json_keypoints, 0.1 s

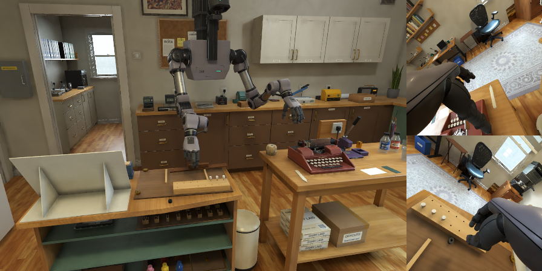R 582 -285 975, 0 -1 -100, 97 -24 0, 18, tips 15 31 124, 22 64 126, 5 64 126, -11 40 66, -27 38 59. L 488 350 1126, 0 0 -100, -100 0 0, 96, tips 15 12 123, 26 -105 124, 5 -106 125, -16 -106 122, -40 -102 103. Base. Camera 1654 -631 1478, -90 33 -30, 35 94 -1
{"right": {"points": [581.6, -283.4, 1095.4, 563.2, -280.0, 975.3, 600.1, -289.0, 975.4], "thumb": [14.8, 30.7, 124.3], "index": [21.9, 63.6, 125.7], "middle": [5.0, 63.7, 125.5], "ring": [-11.3, 39.9, 65.9], "little": [-27.0, 37.5, 59.4]}, "left": {"points": [487.9, 350.3, 1245.5, 430.2, 350.3, 1125.4, 546.2, 350.5, 1125.6], "thumb": [15.0, 12.0, 123.1], "index": [25.9, -105.4, 124.4], "middle": [5.0, -106.2, 125.3], "ring": [-16.1, -106.4, 121.7], "little": [-39.7, -102.0, 103.2]}, "base": [0.0, 0.0, 0.000]}

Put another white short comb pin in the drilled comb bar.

{"right": {"points": [606.7, -241.3, 1090.4, 587.3, -239.2, 970.4, 625.6, -242.7, 970.3], "thumb": [14.7, 30.7, 124.3], "index": [21.8, 64.1, 125.7], "middle": [5.0, 64.0, 125.5], "ring": [-11.4, 39.9, 65.9], "little": [-27.3, 37.4, 58.7]}, "left": {"points": [487.9, 350.5, 1245.5, 430.1, 350.3, 1125.4, 546.1, 350.4, 1125.6]}, "base": [-0.1, -0.1, 0.000]}
